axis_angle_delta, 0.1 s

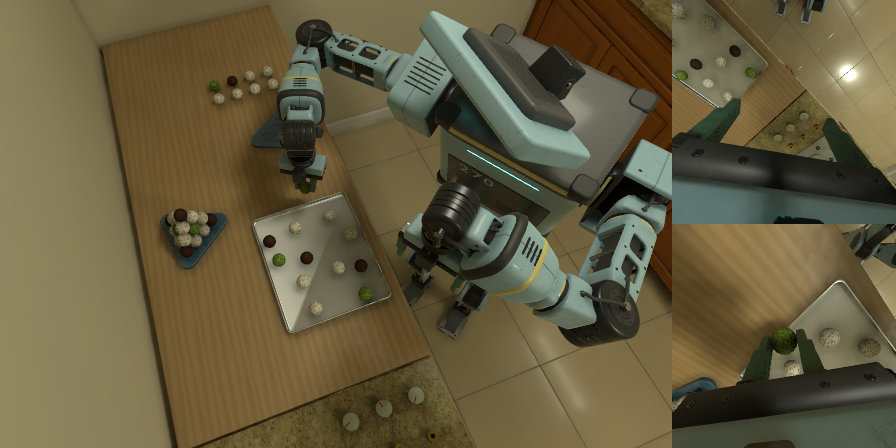R 322 -418 83, 1 1 -100, -42 91 1, 33. L 431 -4 326, 0 0 -100, 0 100 0, 110. Base. Camera 813 77 1151, -37 -29 -88, -62 79 -1

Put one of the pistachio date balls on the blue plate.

right position: -2.5 -4.3 0.2; rotation: -0.39 0.17 0.91 2.0; gripper: 3.1
left position: 0.0 0.0 0.0
base: 0.0 0.0 0.0
